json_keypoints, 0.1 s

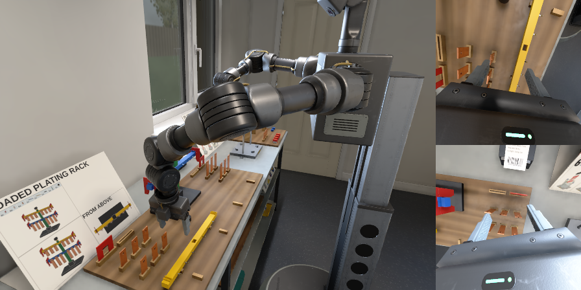R 617 -179 227, 30 6 -95, 28 -96 2, 76. L 517 429 126, -1 -21 -98, -100 7 0, 76. Base. Camera 195 1021 654, 28 -89 -36, -95 -30 1
{"right": {"points": [581.2, -186.7, 341.5, 603.4, -132.7, 226.1, 630.4, -225.2, 228.3]}, "left": {"points": [518.2, 453.7, 243.7, 468.7, 432.7, 126.1, 564.8, 425.5, 126.4]}, "base": [0.0, 0.0, 0.000]}

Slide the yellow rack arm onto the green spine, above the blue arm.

{"right": {"points": [581.0, -186.5, 341.3, 603.3, -132.5, 225.9, 630.3, -225.0, 228.1]}, "left": {"points": [488.9, 467.3, 226.6, 439.9, 451.8, 107.9, 536.0, 444.6, 108.3]}}
